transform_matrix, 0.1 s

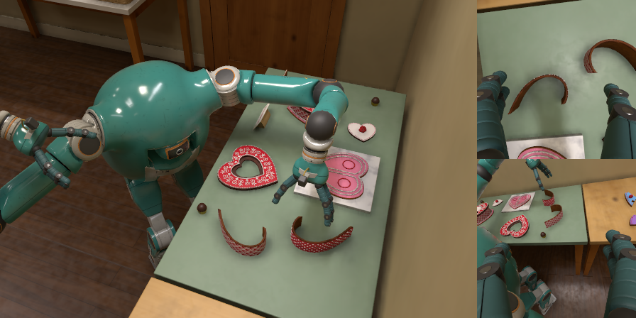R 250 -272 1102, 55 67 -50, 71 -69 -13, 126, tips 0 -75 146, 12 74 147, -12 74 147. L 584 185 961, 23 -29 -93, -86 -51 -5, 126, tips 0 75 145, 12 -74 147, -12 -74 147. Base. Camera 1068 -268 1838, -60 33 -73, 50 87 -2
right matrix: 0.430 0.714 0.553 0.250 0.282 -0.688 0.668 -0.272 0.858 -0.131 -0.497 1.102; gripper: 0.126; thumb: 0.000 -0.075 0.146; index: 0.012 0.074 0.147; middle: -0.012 0.074 0.147
left matrix: 0.462 -0.857 0.227 0.584 -0.808 -0.512 -0.292 0.185 0.366 -0.049 -0.929 0.961; gripper: 0.126; thumb: 0.000 0.075 0.145; index: 0.012 -0.074 0.147; middle: -0.012 -0.074 0.147
base: 0.000 0.000 0.000

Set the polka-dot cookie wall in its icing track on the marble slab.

right gripper: 0.117; thumb: 0.000 -0.065 0.146; index: 0.012 0.064 0.147; middle: -0.012 0.064 0.147
left matrix: 0.396 -0.900 0.183 0.592 -0.851 -0.435 -0.296 0.195 0.346 -0.038 -0.938 0.953; gripper: 0.117; thumb: 0.000 0.065 0.145; index: 0.012 -0.064 0.147; middle: -0.012 -0.064 0.147
base: 0.000 0.000 -0.001
